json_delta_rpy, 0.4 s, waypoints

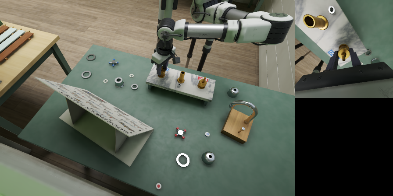R 493 -227 114, 1 -1 -100, 67 -74 1, 34. Base. Camera 1040 -330 719, -54 3 -84, 6 100 0

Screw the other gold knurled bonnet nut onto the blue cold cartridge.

{"arm": {"position": {"x": 1.2, "y": -0.3, "z": -2.6}, "rotation": {"roll": 0.1, "pitch": 0.1, "yaw": -10.5}, "grip": 0.00}, "base": {"forward": -0.1, "left": -0.2, "turn_left": 0.0}}
